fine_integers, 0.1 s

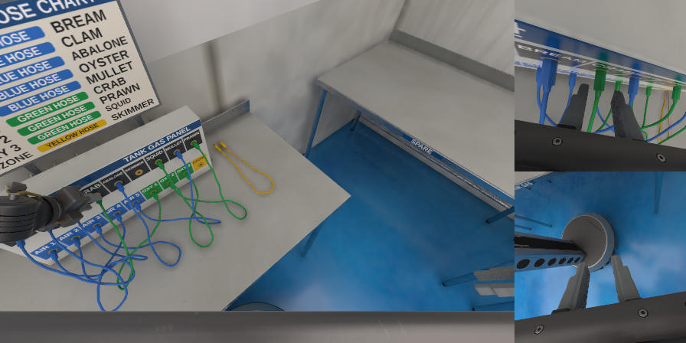R 223 -490 236, 9 54 -84, 74 -60 -30, 30. L 433 461 211, 59 -4 -80, 52 -75 41, 30. Base. Head 0 54. Camera 125 1 789, 58 0 -81, 0 -100 0
22347,-49003,23632,-24100,-10439,-4232,2958,43268,46090,21057,25932,9609,8342,3031,0,0,0,0,9502

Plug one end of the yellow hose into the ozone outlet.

22233,-49039,23638,-24099,-10443,-4247,2958,39681,44741,24033,26536,5864,8177,3031,8,2,0,-24,9522
